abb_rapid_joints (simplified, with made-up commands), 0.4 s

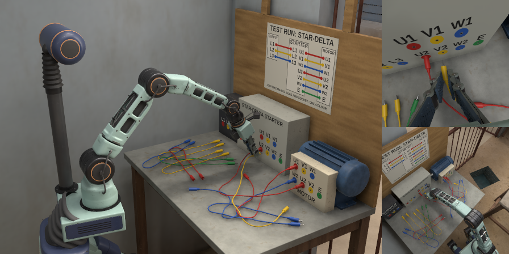R joints -7 35 2 85 2 31 -3, 713 112 78, 48 11 -87, 19 -98 -2, 12. Torso joints 214. Base. Camera -121 -1508 949, 29 87 -38, 95 -32 -1
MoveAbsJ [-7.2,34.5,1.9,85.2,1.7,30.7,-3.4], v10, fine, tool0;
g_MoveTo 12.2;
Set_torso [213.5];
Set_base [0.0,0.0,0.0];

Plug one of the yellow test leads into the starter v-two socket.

MoveAbsJ [-6.6,38.5,2.1,78.1,1.6,34.9,-4.4], v80, fine, tool0;
g_MoveTo 0.0;
